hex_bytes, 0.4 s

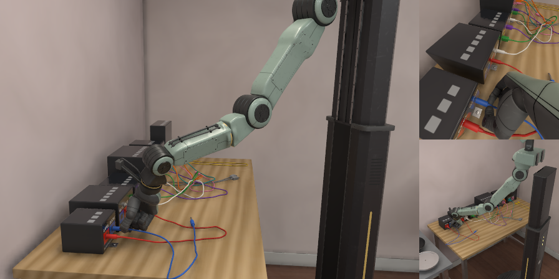R -247 496 986, -43 82 -38, 8 45 89, 0, tips 22 44 128, 25 65 131, 9 53 77, -14 51 68. Base. Camera 525, 0 20 98, 100 -1 0

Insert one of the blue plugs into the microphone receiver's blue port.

84B801825800800800FFF80283A7DD80F7C37D98008008008008008007FE800802
